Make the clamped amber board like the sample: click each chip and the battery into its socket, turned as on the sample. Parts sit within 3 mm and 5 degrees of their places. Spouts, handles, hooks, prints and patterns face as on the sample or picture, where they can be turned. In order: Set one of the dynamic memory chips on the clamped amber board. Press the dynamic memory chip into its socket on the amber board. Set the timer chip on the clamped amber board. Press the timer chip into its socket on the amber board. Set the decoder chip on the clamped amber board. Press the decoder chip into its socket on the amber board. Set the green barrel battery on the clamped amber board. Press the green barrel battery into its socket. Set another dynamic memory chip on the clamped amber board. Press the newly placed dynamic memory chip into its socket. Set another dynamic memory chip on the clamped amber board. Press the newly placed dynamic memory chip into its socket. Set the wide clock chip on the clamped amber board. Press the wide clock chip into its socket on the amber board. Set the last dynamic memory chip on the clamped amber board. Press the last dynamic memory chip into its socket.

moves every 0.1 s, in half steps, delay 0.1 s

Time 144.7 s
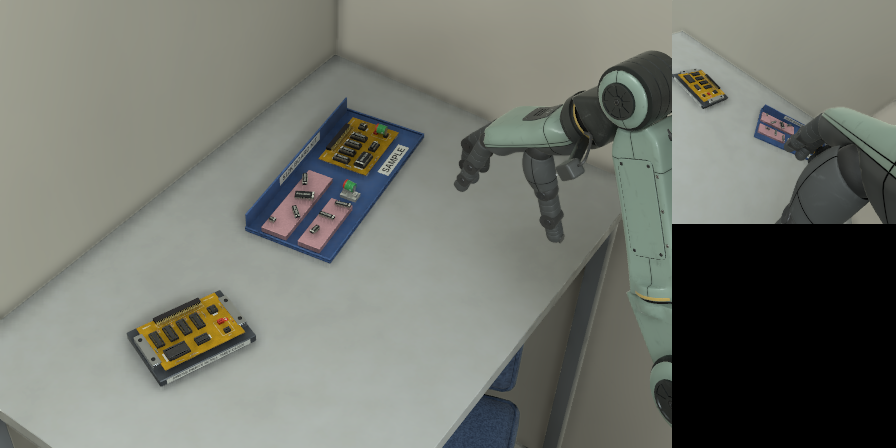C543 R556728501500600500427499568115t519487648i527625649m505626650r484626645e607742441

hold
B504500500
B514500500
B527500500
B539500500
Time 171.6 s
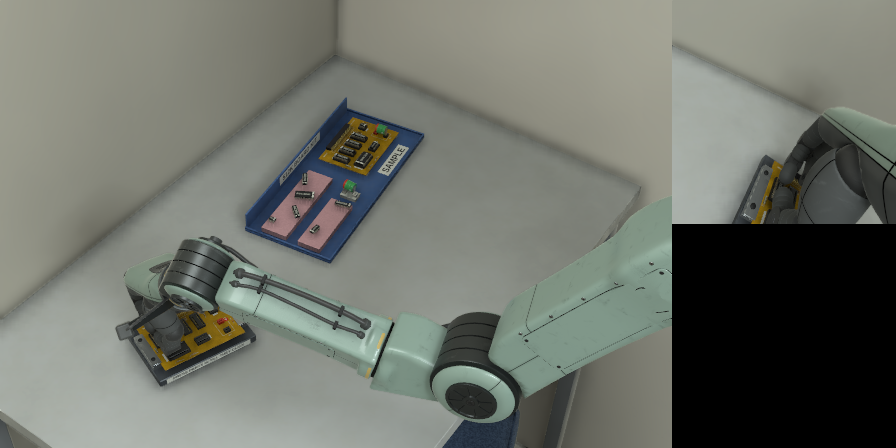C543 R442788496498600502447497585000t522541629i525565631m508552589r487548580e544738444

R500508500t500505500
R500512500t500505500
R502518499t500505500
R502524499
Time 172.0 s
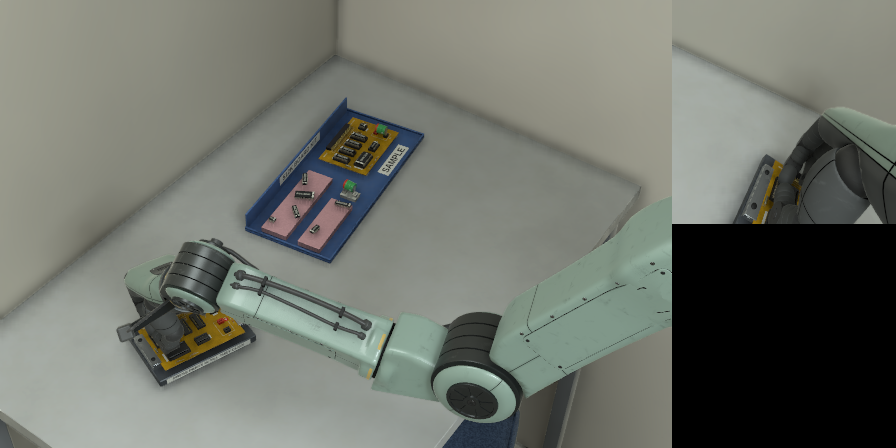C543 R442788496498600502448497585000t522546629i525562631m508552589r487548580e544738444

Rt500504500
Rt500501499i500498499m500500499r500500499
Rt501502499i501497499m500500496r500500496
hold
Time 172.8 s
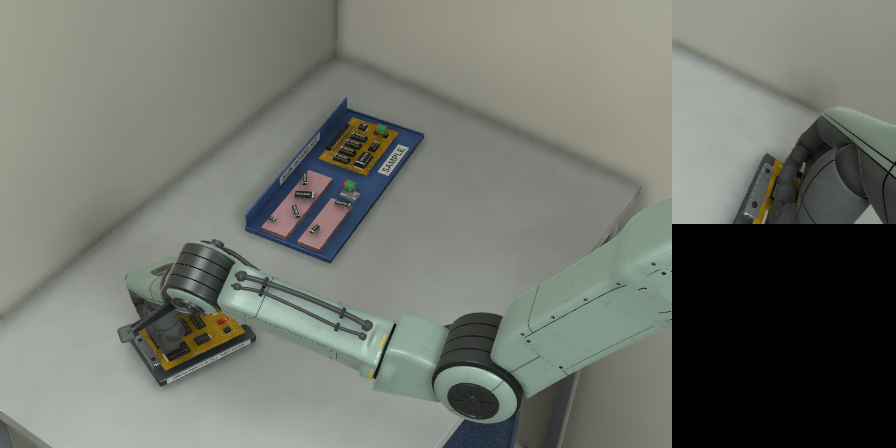C543 R442789496498600502448497585000t522546628i525563630m508552586r486548576e544739444

R512466519502508508500
R523470530504514514500m500500502
R532476544504520518500t500498500
R538484559505528523500
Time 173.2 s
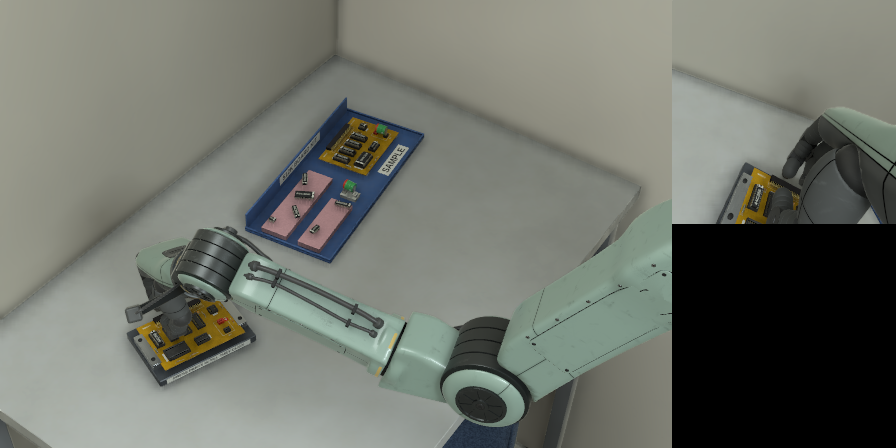C543 R445782501490599505455492589005t522539629i524574631m508552589r487548580e547740444

R544490572504534526500
R551494584503538524500
R557498589500540519500
R559500593497542514500
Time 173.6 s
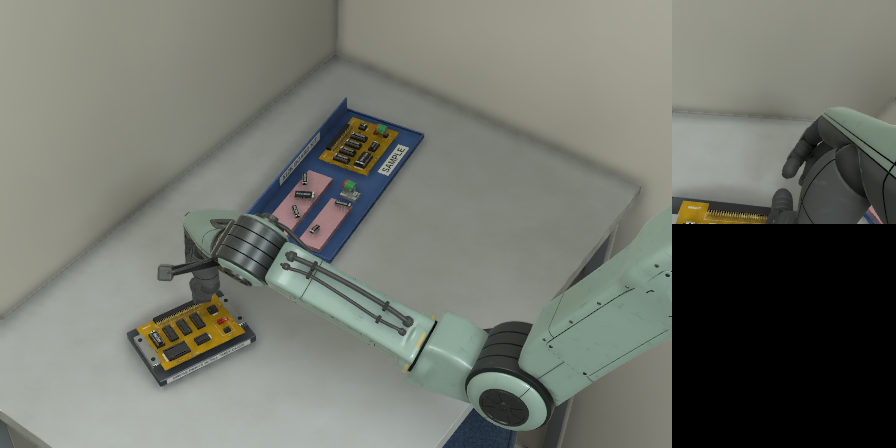C543 R454780518475596511482484597006t522538629i524574631m508552589r487548580e555744446

R559506593493544507500
R555510590489542502500
R553512587489540497500
R548514578490538495500
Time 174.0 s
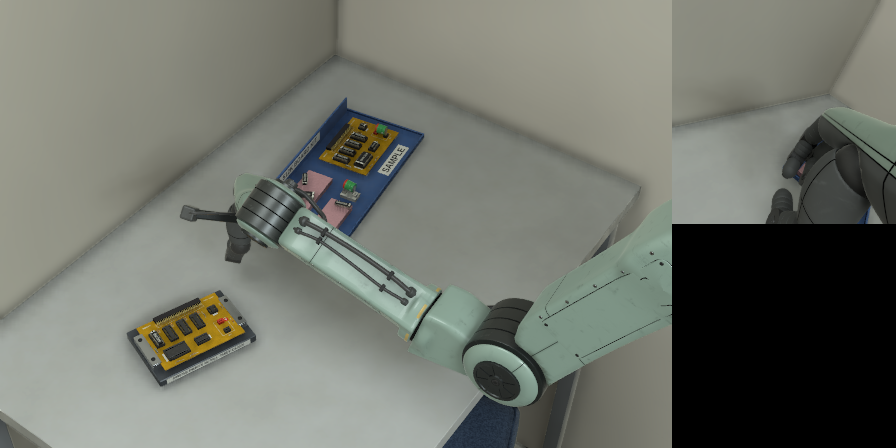C543 R467781538474596513514490599006t522538629i524574631m508552589r487548580e555742453

R543514570490534495500
R536518558490528495500
R529520548492522495500
R522522531496516498500
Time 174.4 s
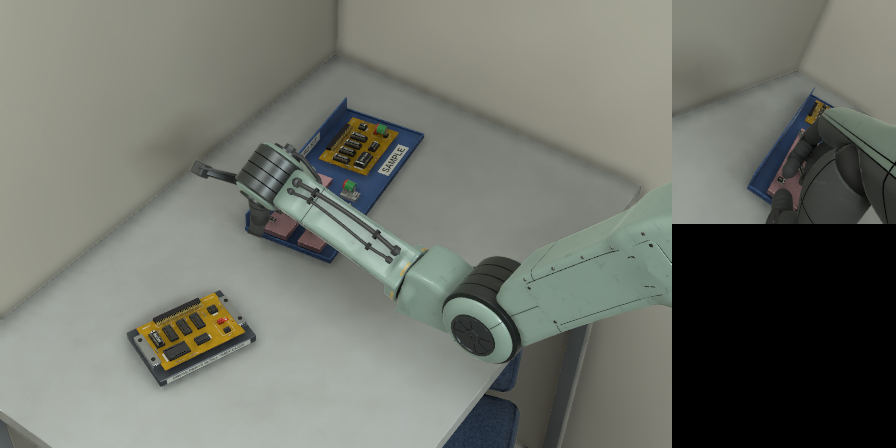C543 R476785553480597511537498593006t522538629i524574631m508552589r487548580e549736463

R514522519499512498500
R506514510
hold
R500500500
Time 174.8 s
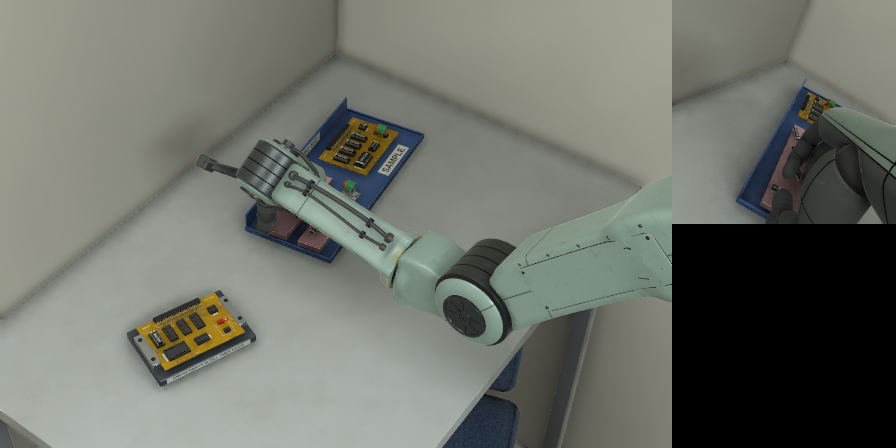C543 R479789557482598511544498590006t522538629i524574631m508552589r487548580e547732467

hold
R500502500t500502500i500498500
R497510502500502500500t500503499i500497499m500500499r500500499
R493516507500504500500t500502500i500498500m500501500r501500500
R493512504r500500501
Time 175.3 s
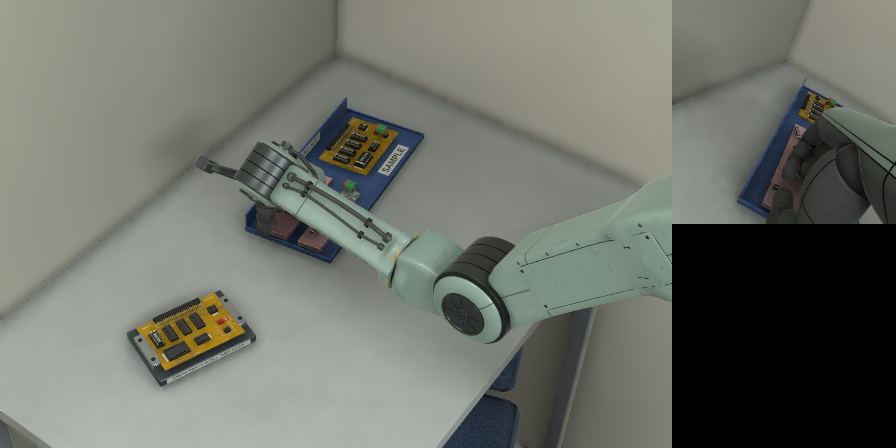C543 R479790557482598511545498589003t522540628i524572631m508552589r487548579e547732467

R497506502r500500501
R500504500
hold
hold
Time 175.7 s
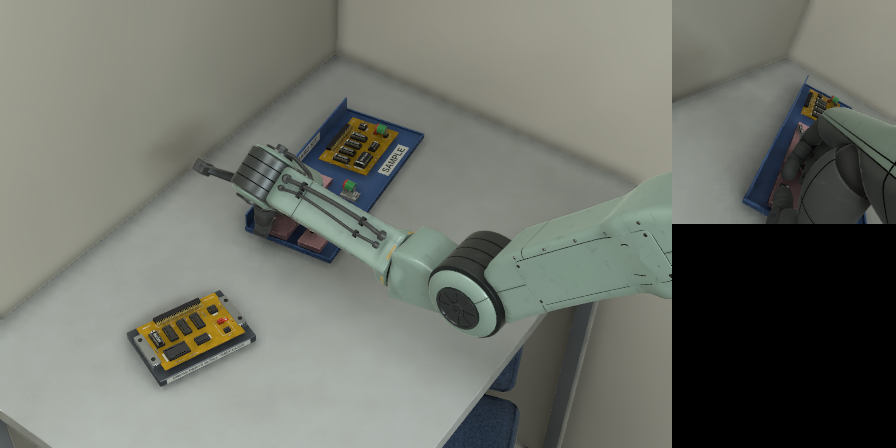C543 R478792558482598511545498589003t522541629i524572631m508553589r487548580e545730468

hold
Rt500501500i500498500
R500502500t500505500i501495500
Ri501495500
Rt500504500i501494500
Rt500500499i500497500
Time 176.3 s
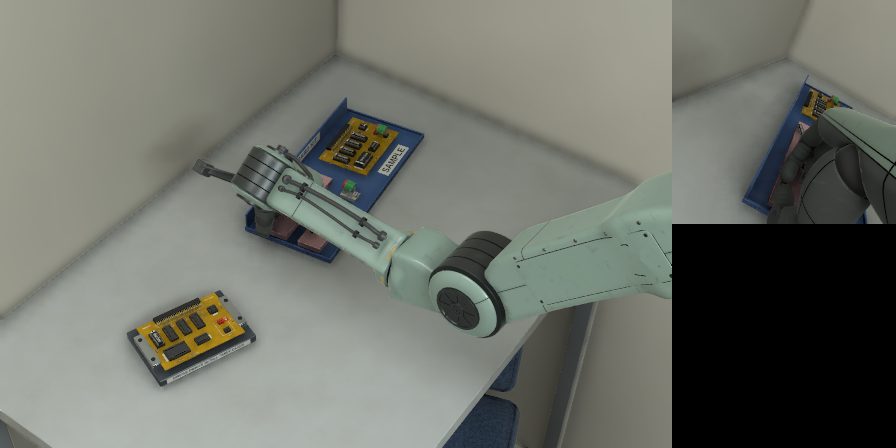C543 R478792558482598511545498589000t522544629i525568631m508553589r487548580e545730468

Rt500501498i500498498m500500499r500500499
Rt500502498i500498497m500500496r500500496
Rt501504499i501497498
Rm500500496r500500496
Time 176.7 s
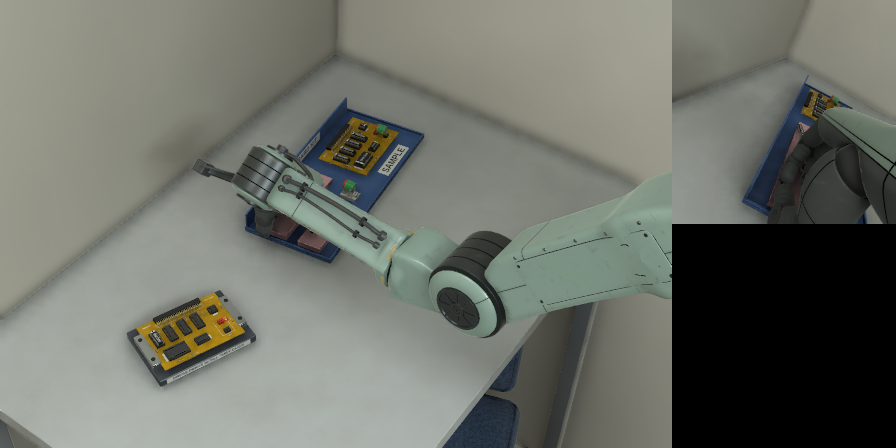C543 R478792558482598511545498589000t522544628i525567630m508553588r487548579e545730468

Rm500500496r500500497
R500500500t500503499m500500496r500500497
R500492500m500500496r500501497
R499482498
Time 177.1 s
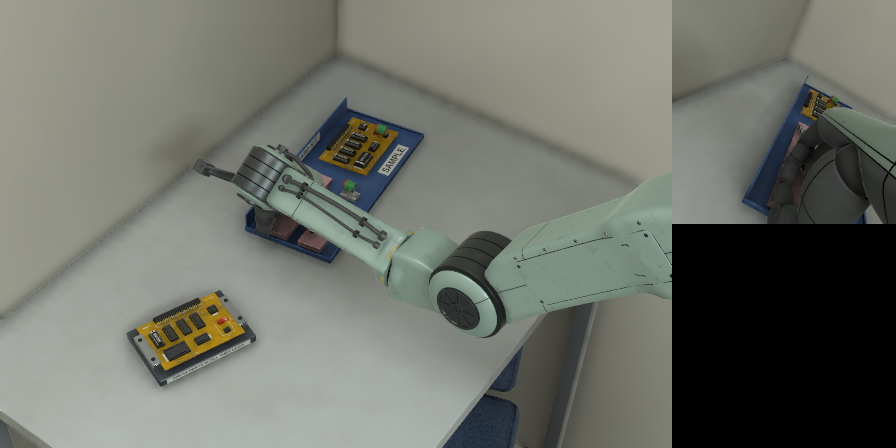C543 R478792558482598511545498589000t522545629i525567631m508553583r487548574e545730468

R498470492500502500500
R493464481501506502500r500501498
R485462460505514504500
R476464437506520506500
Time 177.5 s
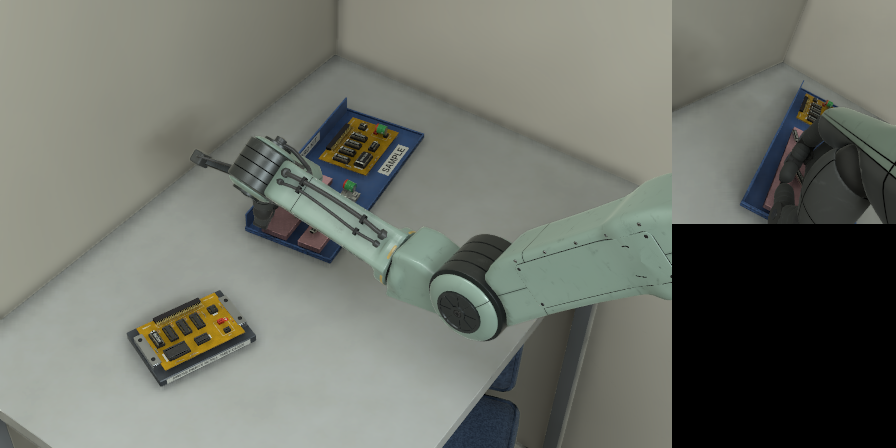C543 R477786556481598512547498588000t522545629i525567631m508553580r487550572e545731467

R469472418505526509500
R463482405502532508500
R461492402500534504500
R461498402497532502500
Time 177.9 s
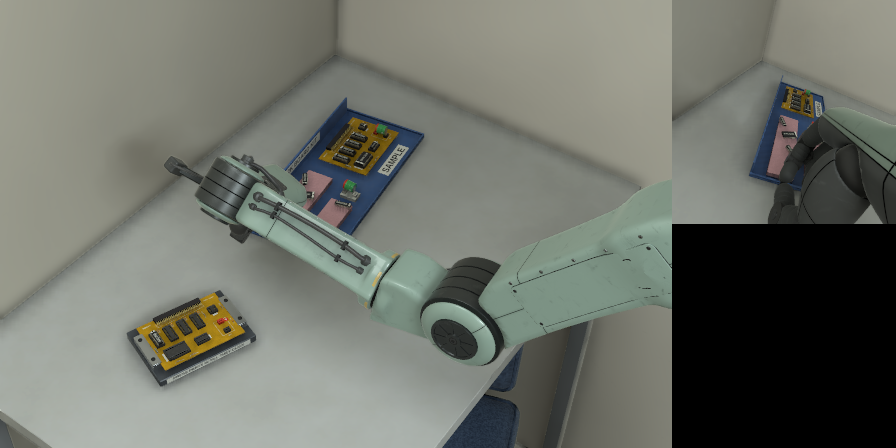C543 R471780539479596520563498578000t522545629i525567631m508553580r487550571e541732459

R463508405493530497500
R466512413491528494500
R469518427491524494500
R474522443491520494500
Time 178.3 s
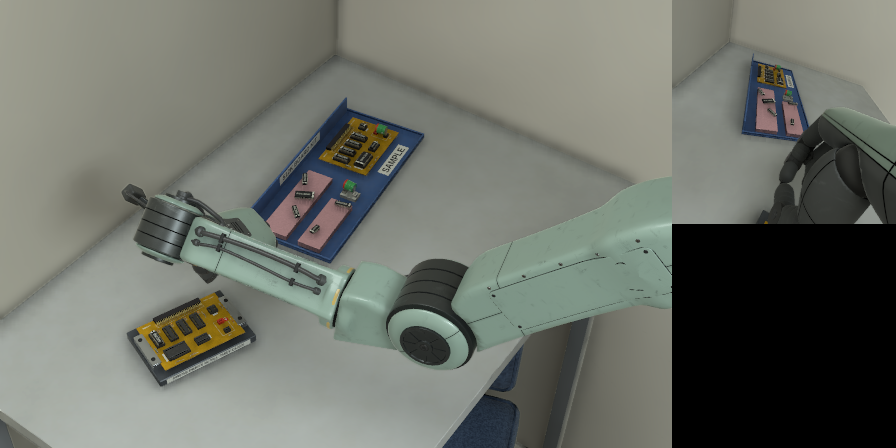C543 R463781519484596521579499561000t522545629i525567631m508553580r487550571e530725453

R486524462494514494500
R494524478495508496500
R498516489
hold
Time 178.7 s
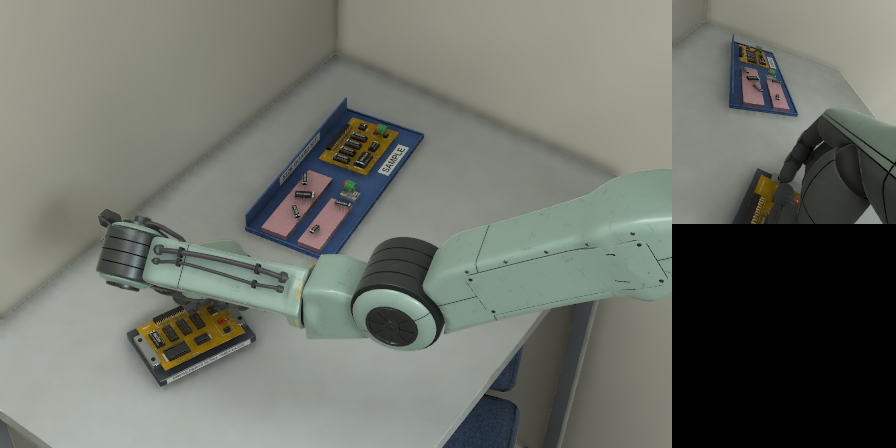C543 R460786510491598519586498552000t522545629i525567631m508553580r487550571e521716452

R500500500
hold
R500502500
R500506500
R500512500502500499500
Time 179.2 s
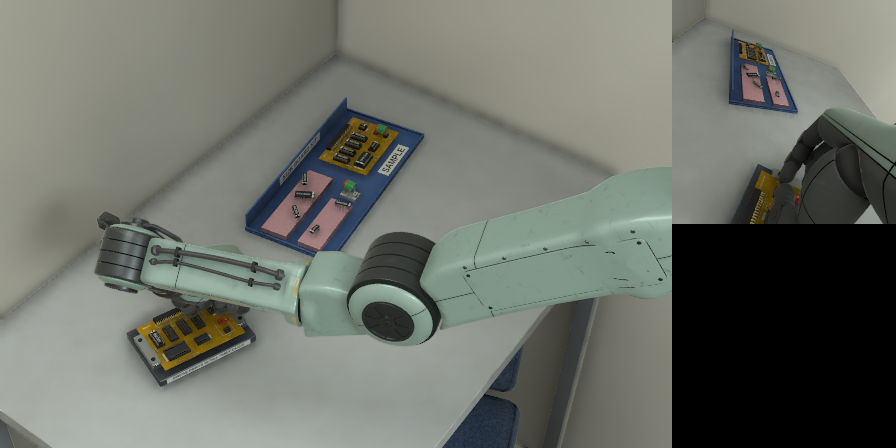C543 R459787509491598518586499552000t522545629i525567631m508553580r487550571e521715452

R498510501
R497506502500500500500
R499504503
R501504502
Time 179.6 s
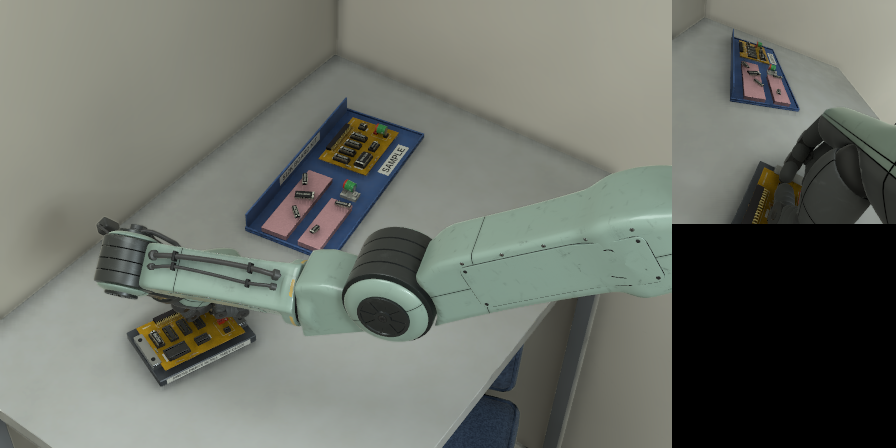C543 R459789510491598519586498552000t522544629i525567631m508553580r487550571e519713453

R502504499
R503504498
R502504499
hold
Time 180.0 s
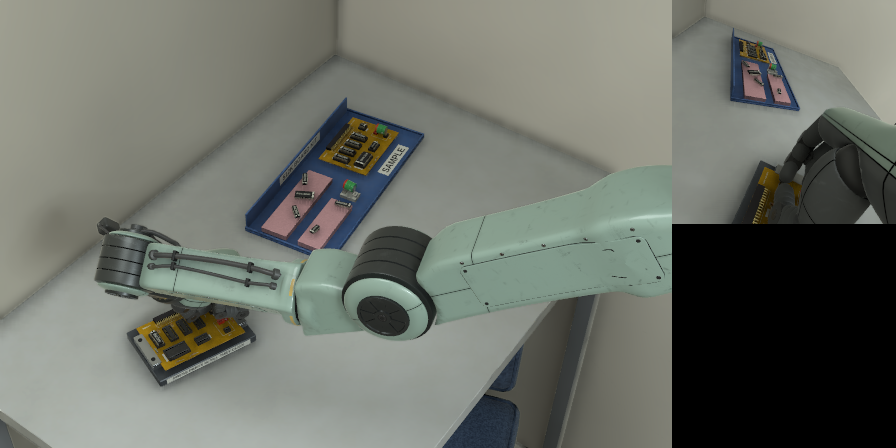C543 R459789510491598519586498552000t522544629i525567631m508553580r487550571e519714452

hold
Rt501502499i500498499
Rt500501500i500499500
R500502500t500499500i500501500
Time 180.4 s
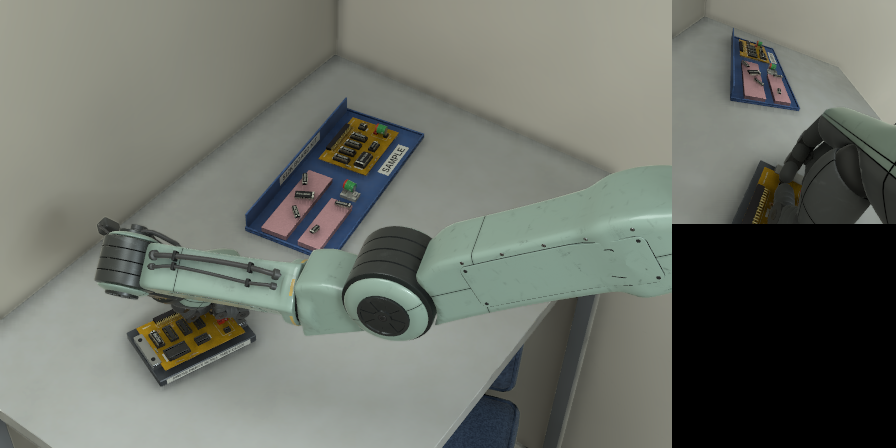C543 R459789510491598519586498552000t522544629i525567631m508553580r487550571e519714452

hold
R500500500t500498500i500502500
R502496499t500498500
R503492493t500496500i499505500m500500502r500499502
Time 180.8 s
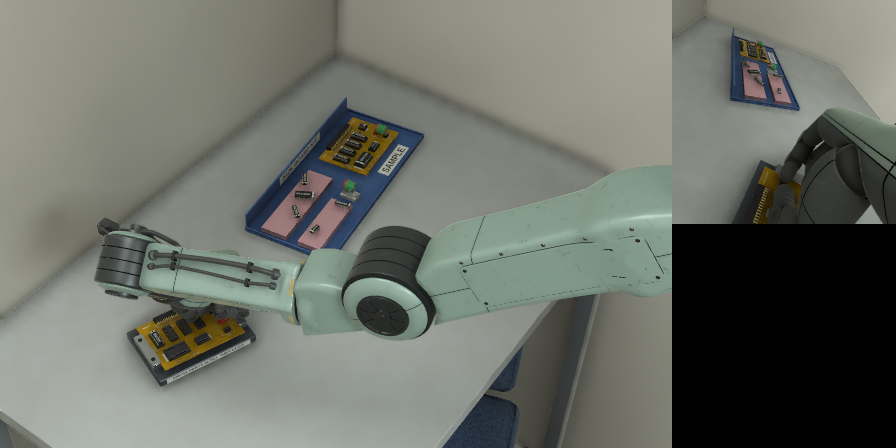C543 R459789510491598519586498552000t522543629i525568631m508553580r487550571e519714453

R503486489t500497500m500499505r500499505
R502490492t500499500m500500507r500499506
Rm500500506r500499506
R500500500m500500504
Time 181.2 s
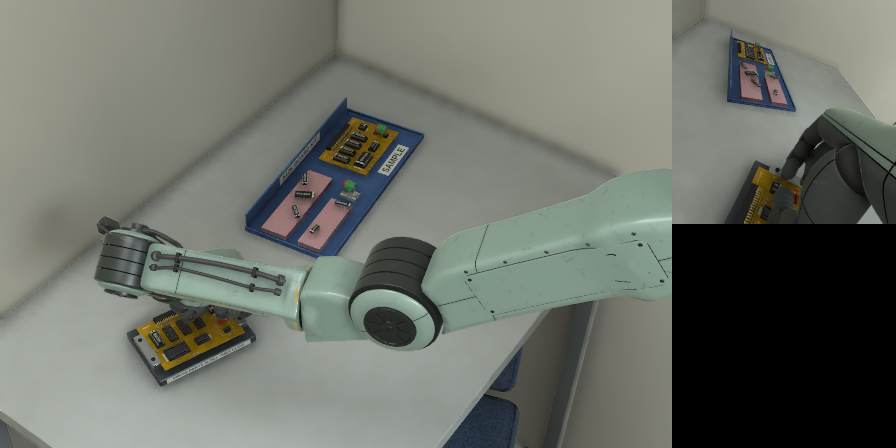C543 R460787508491598519586498552003t522540629i524572631m508552586r487549576e521716451

Rr500500503
Rm500500502
Rr500500501
R502500503t500503500i500496500
R505502511t500505500i500495500
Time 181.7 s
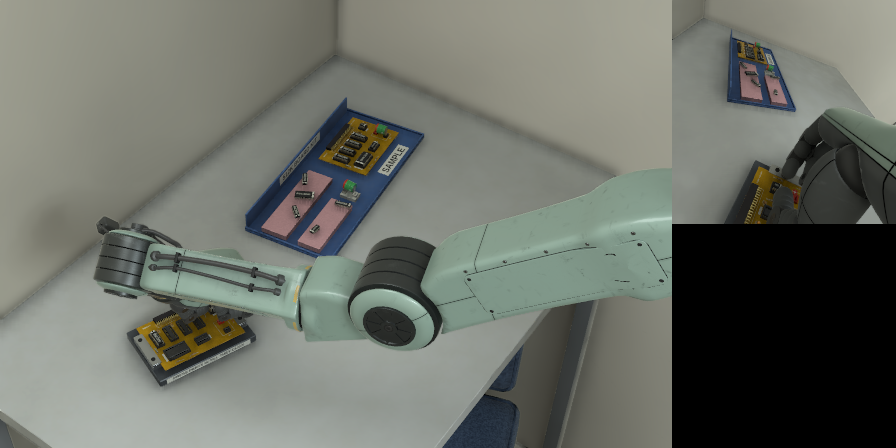C543 R460787508491598519586498552003t522541629i524573631m508552589r487549580e521716451

R505504516i500495500
R504502514t500504500i501495500
R501502509t500503500i501495500
Rt500503500i500495500
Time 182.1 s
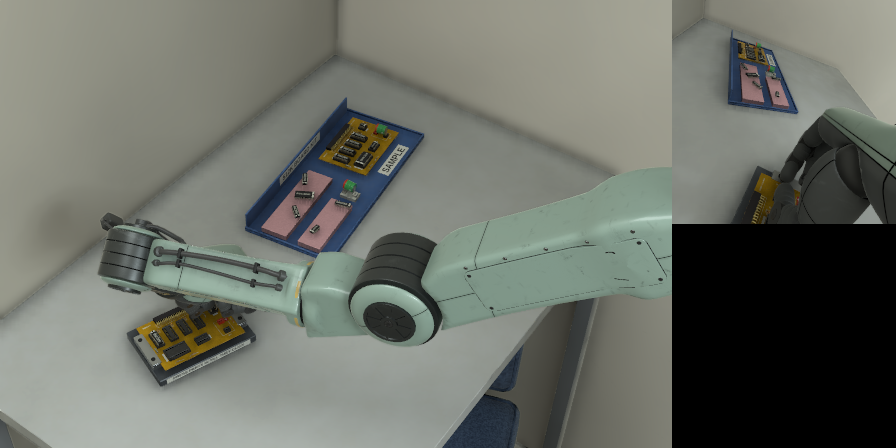C543 R461788511491598519586498552000t522545629i525567631m508552590r487548580e521716453

R500506500t500504500i500497500
R500512500t500500499i500498499
R500516500t501502499i501496498m500500497r500500497
R503522501m500499496r500500496
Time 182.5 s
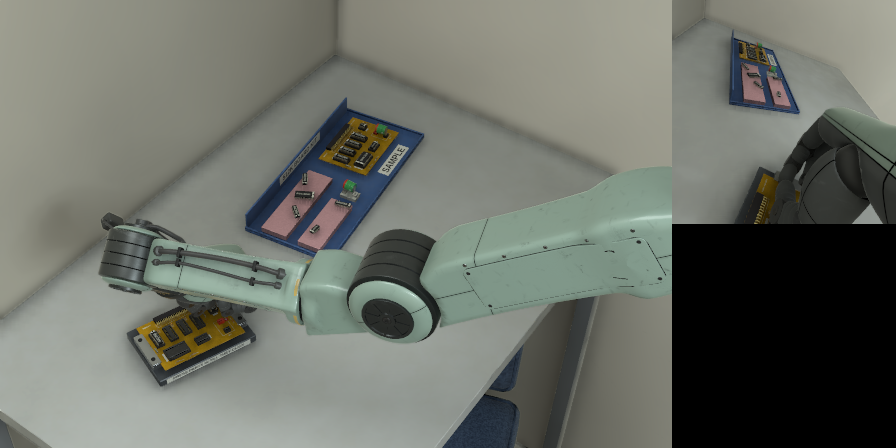C543 R460788511491598519586498552000t522549628i525564632m508552590r487548580e520715453

R503522501
R503520501m500500496r500500496
Rm500500496
Rm500500496r500501497
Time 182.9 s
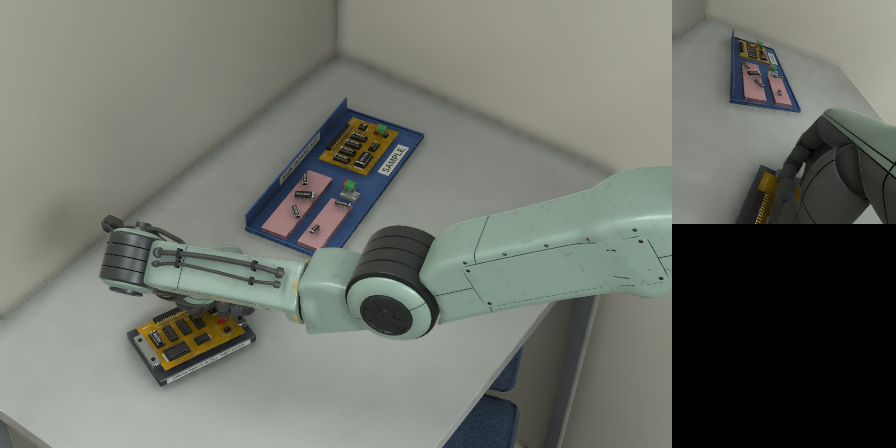C543 R460789511490598519586498552000t523549626i525563631m508552585r487549575e520714453

Rt500500501i500498499m500500497r500501498
R503512501t500499501i500500499m500501499
R503496501t500492502i499507500m500500503r500499503
R506480506500498500500t499485504i498514500m499501505r500499506
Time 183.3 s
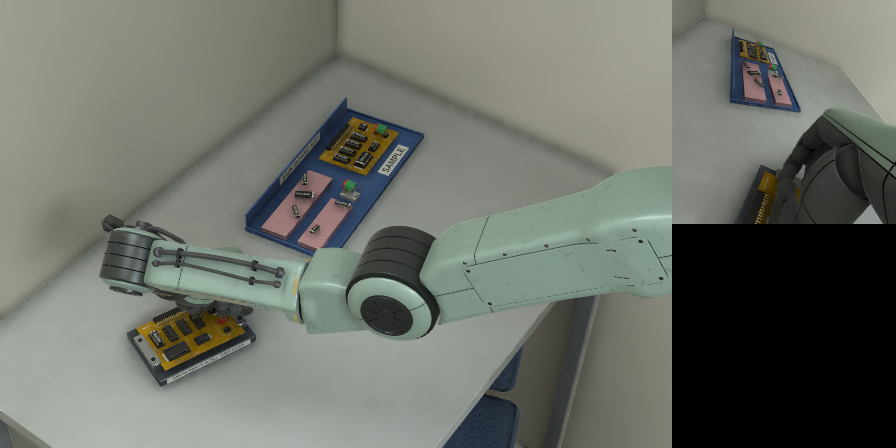C543 R460789511490598519586499552000t523549626i525563630m508552581r487550572e520714453

R511464514501496502500t500485502i498516500m499501505r500499507
R525464525501494502500m500501504
R536472539500490504500t500497499
R544480553501486506500m500500502
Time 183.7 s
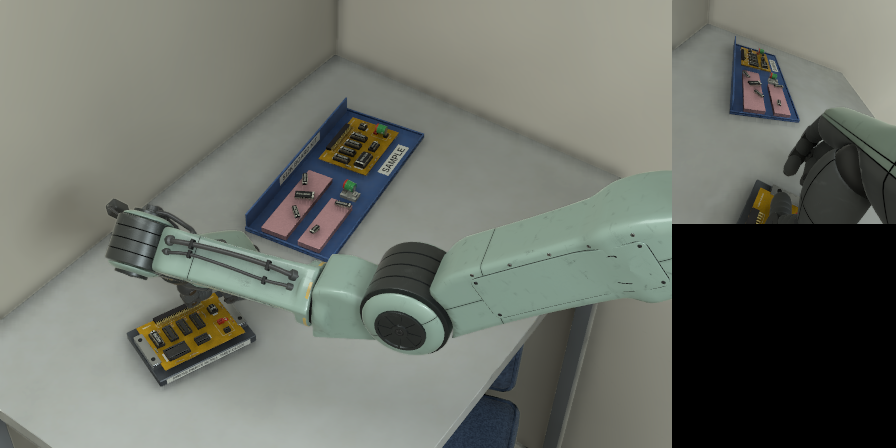C543 R463783514489598519584499554014t522533629i523579630m508553587r487548579e526721453

R555488570503482505500i500499500m500499502
R565494582504480502500
R571500585502478499500
R570506584498478492500i500499500
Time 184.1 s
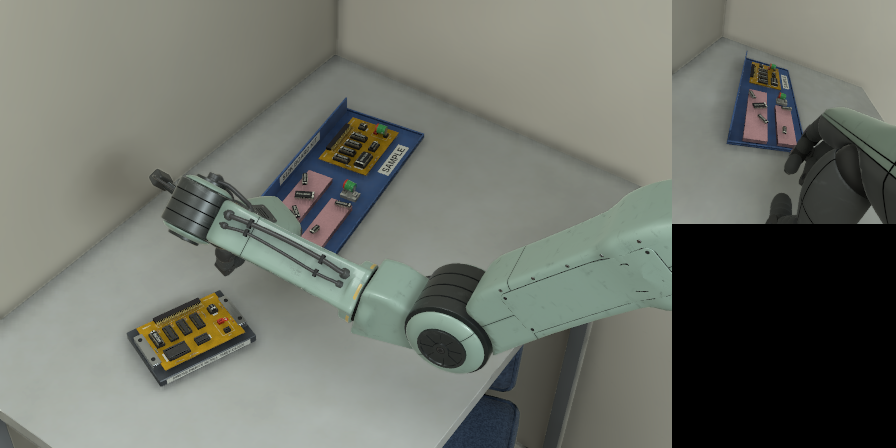C543 R474780528483597518576501565014t522533628i523580630m508552589r487548580e539732456

R564514581491480485500
R555520574486482481500
R543522558486486481500
R533522543486490485500
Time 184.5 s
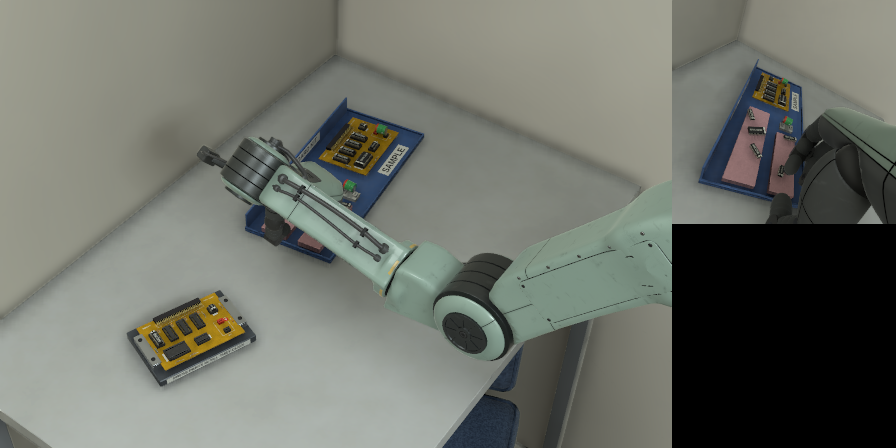C543 R489783546491599508565500576013t522533628i523579630m508552590r487548580e546733464

R524522528491494489500
R514524515494496494500
R506516506498498497500
R501506502
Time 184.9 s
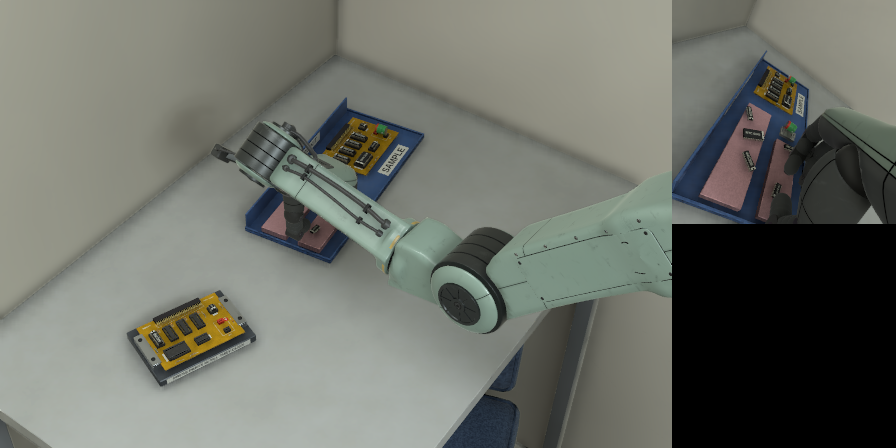C543 R494788552499600500560501580013t522533628i523579630m508552590r487548580e546730470

R498500501500500500500
hold
R502500499t500501500i500498500
R501510497t500504500i500495500
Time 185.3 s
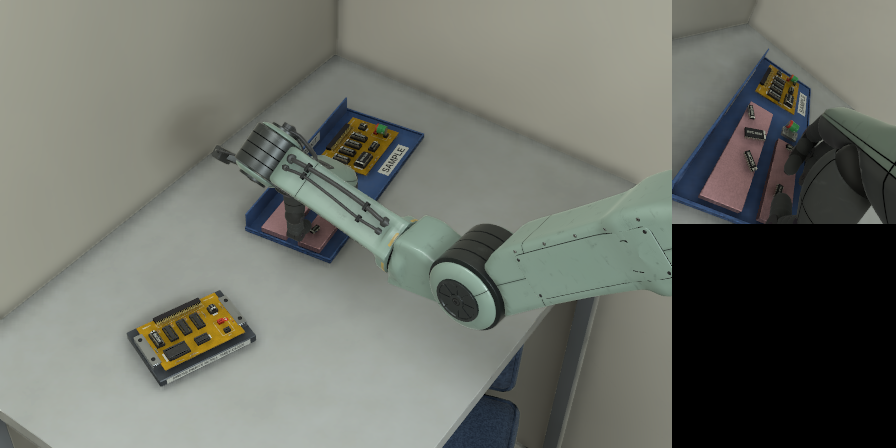C543 R495789553500600499560501580013t522533628i523579630m508552590r487548580e545729470

R499520498
R497516499t500504500i500495500
Ri500495500
R500500500i500495500
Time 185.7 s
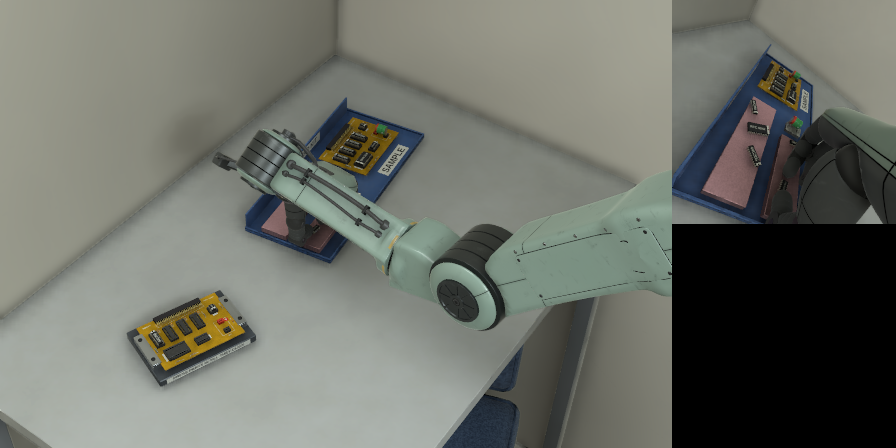C543 R494792552500600499560501580007t522537628i524574630m508552590r487548580e545729470

Rt500502500i500495500
Rt500502500i500495500
Rt500499500i500499499
Rt501501499i501498498m500500497r500500497
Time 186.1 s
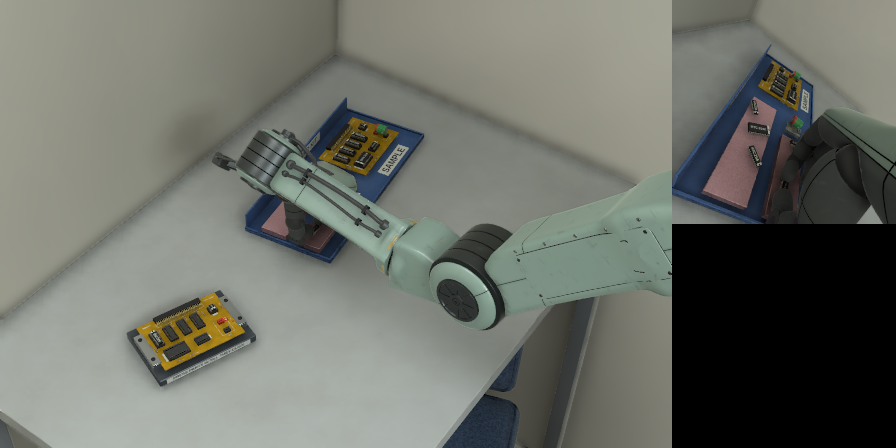C543 R494792552500600499560501580004t522538629i524570631m508552590r487548580e545729470

Rm500499496r500500496
Rt501504499i501497499
Rt500504499m500500496r500500496
Rm500500496
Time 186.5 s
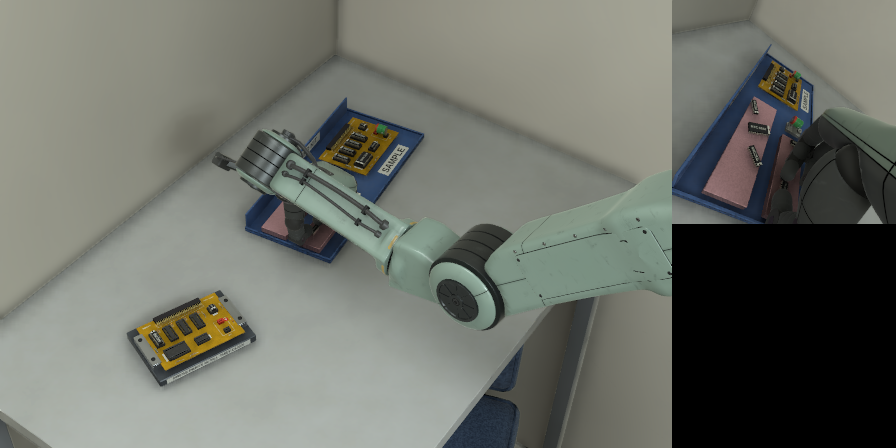C543 R494792552500600499560501580004t522538629i525569630m508551586r487548576e545729470

R500492500r500501497
R500482500m500501497r500501498
R498476497501496502500
R495474491504490502500
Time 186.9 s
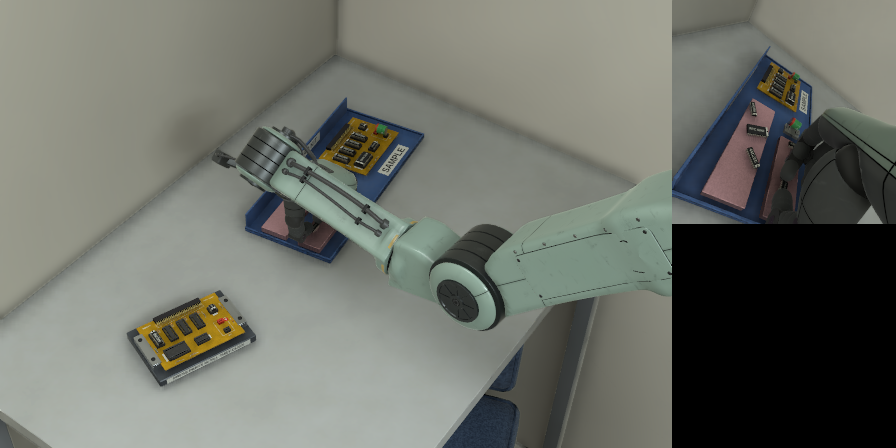C543 R494790552500600499560501580003t522538629i525570631m508552582r487549572e545730470

R493478485505482504500
R488480481508474505500
R486484478508468505500
R484486474510464505500
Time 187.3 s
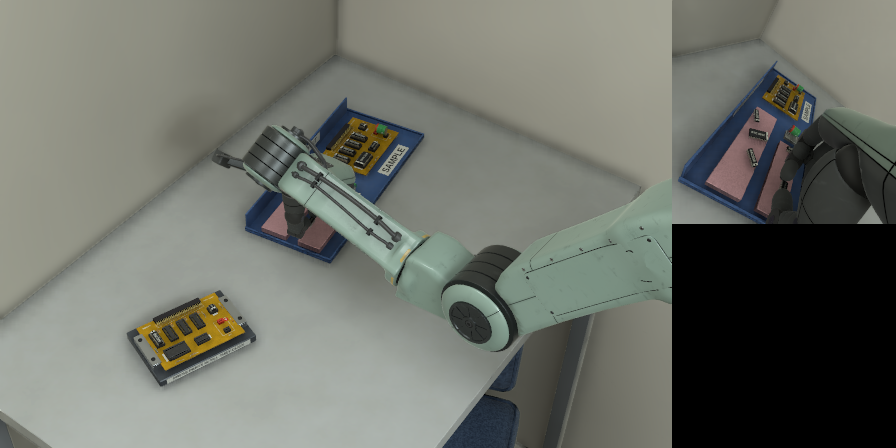C543 R493785550497600503549499587004t522538629i525570631m508553581r487549572e550735465

R479488470511456507500
R478488464513450506500
R476488461516446507500
R472490458518442506500
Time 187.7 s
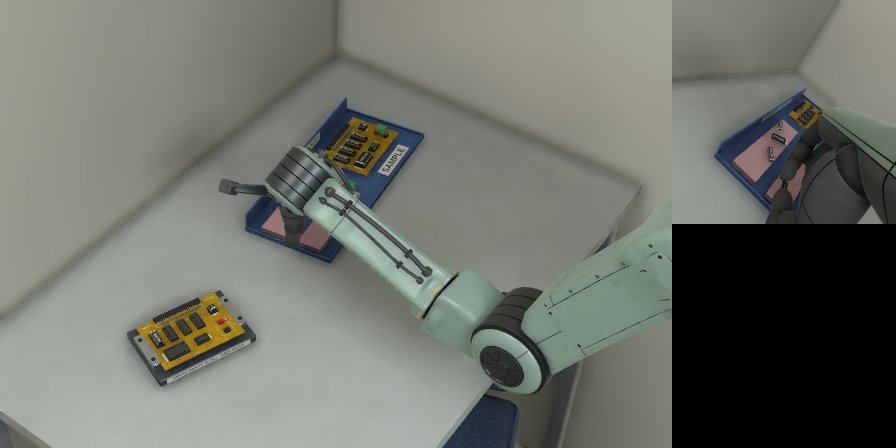C543 R488782543491599509519493598004t522538629i525570631m508553581r487549572e559743456

R471492457517438504500
R470494455517436501500
R470496455516438499500
R470498455512438497500
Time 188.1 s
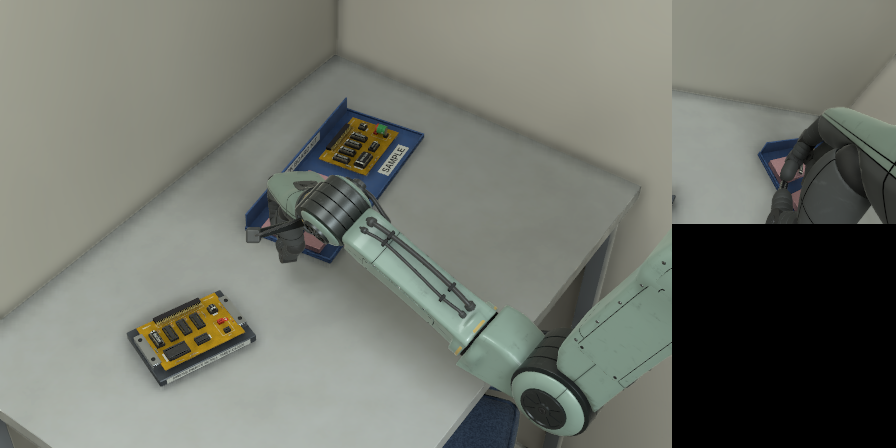C543 R481779534483597516473480594004t522538629i525570631m508553581r487549572e570750447

R468498456511438495500
R469500458510438494500
R469502458509440492500
R469502458508440490500
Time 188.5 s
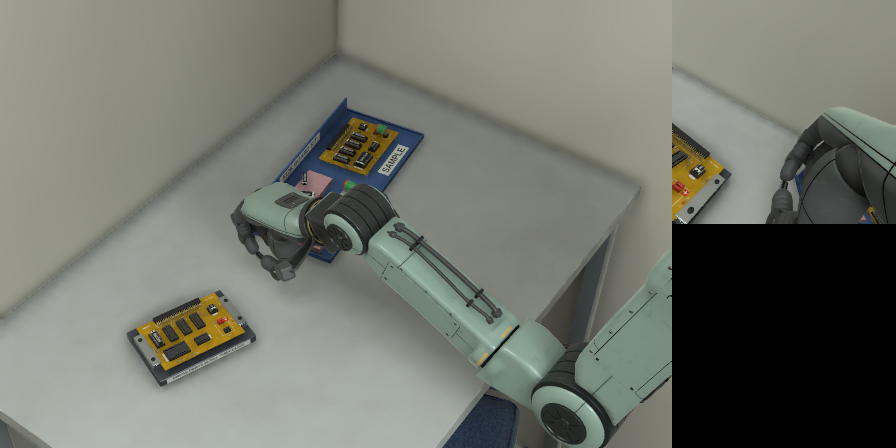C543 R475779524480596517433474569004t522538629i525570631m508553581r487549572e575751445

R468502456504438488500
R467504454503436486500
R467506457502438485500
R469508458499440484500
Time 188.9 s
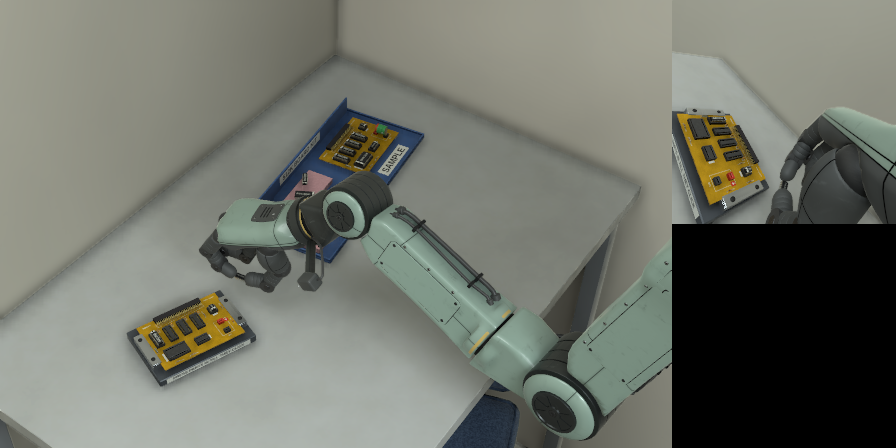C543 R468779514482597514407478530004t522538629i525570631m508553581r487549572e572750448

R470506459497444483500
R473508463495448484500
R476508465495452484500
R479508470494458487500
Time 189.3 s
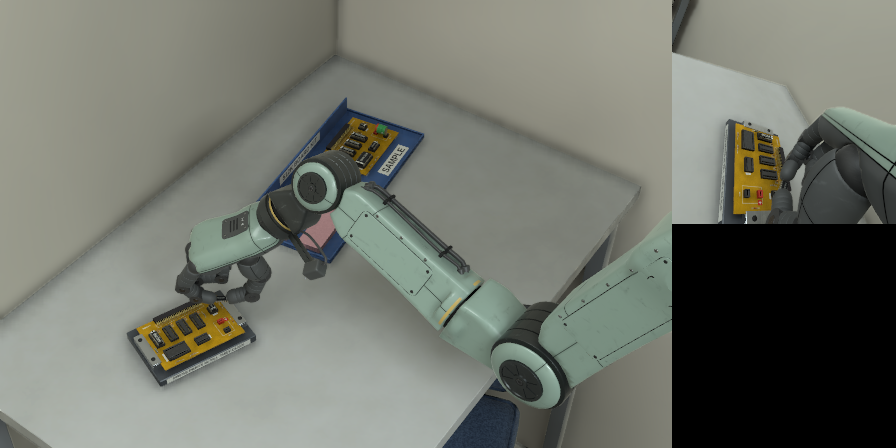C543 R462781505489599508401490489004t522538629i525570631m508553581r487549572e562745456

R482508474495464489500
R484510477496468490500
R487510480495472491500
R490512483496478493500
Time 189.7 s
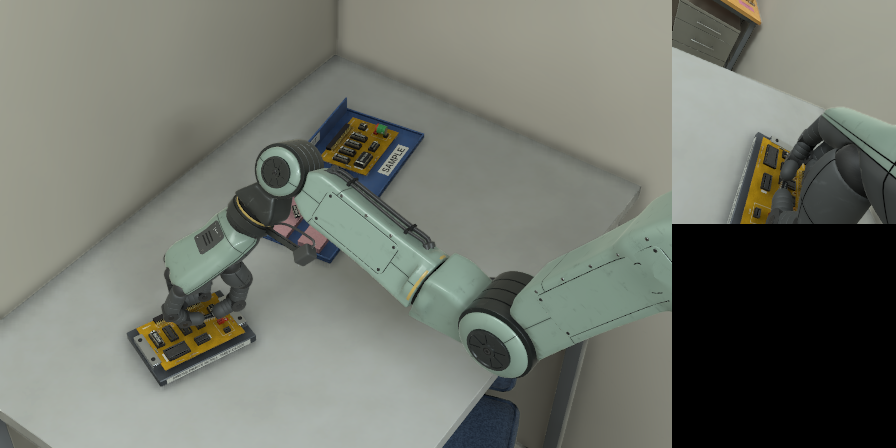C543 R458783499496600503408498461004t522538629i525570631m508553581r487549572e553738461

R492514486497484495500
R495514491498488497500
R497510495
R499504498500498500500
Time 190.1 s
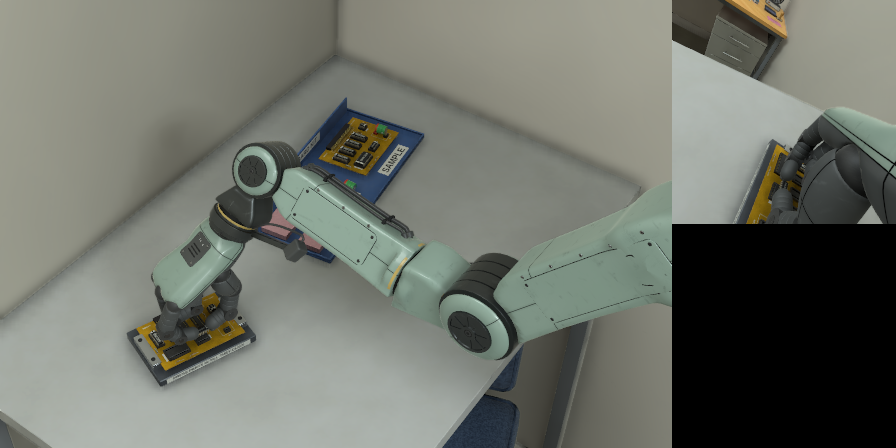C543 R456786496500600501414501448004t522538629i525570631m508553581r487549572e548734464

hold
hold
R500506500
R500510500
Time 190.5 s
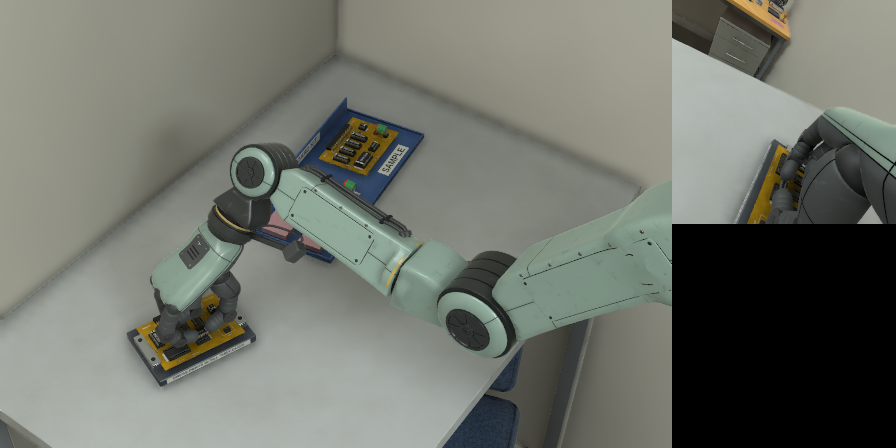C543 R456787496500600501415501448004t522538629i525570631m508553581r487549572e548734464

R500510500
R500506500t501504498i500497499m500500499r500501499
R502504499
R502506499
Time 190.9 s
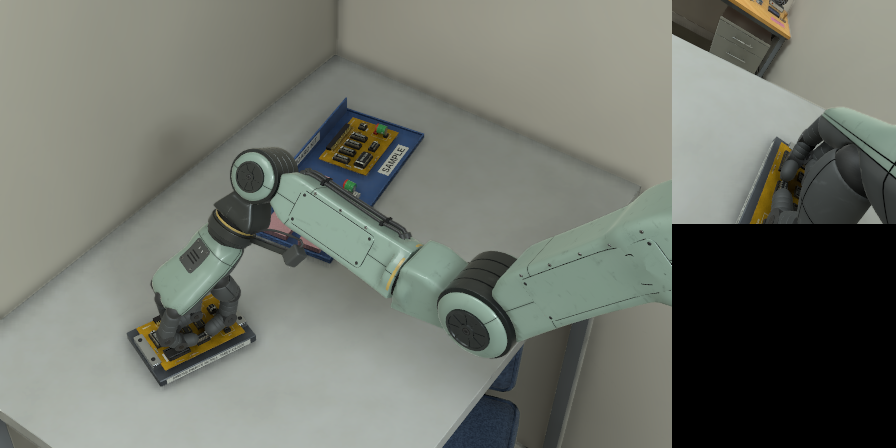C543 R456789496500600501415501448004t522538629i525570631m508553580r487550571e548734464

R500504500
R500502500499500498500
hold
hold
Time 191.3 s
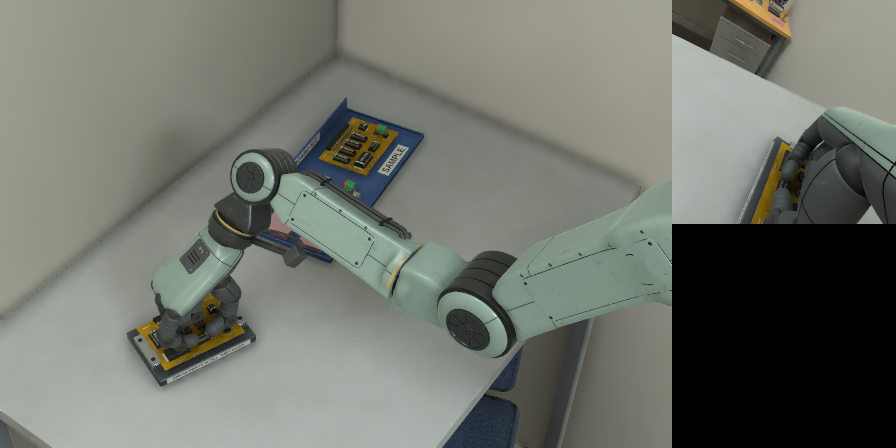C543 R456789496501600500415501448004t523538628i524570631m508553580r487550571e548734464

Rt500502499i500498499
Rt499500500i500500501
R500500500t500499500i500501500
hold
Rt501498500i500502500
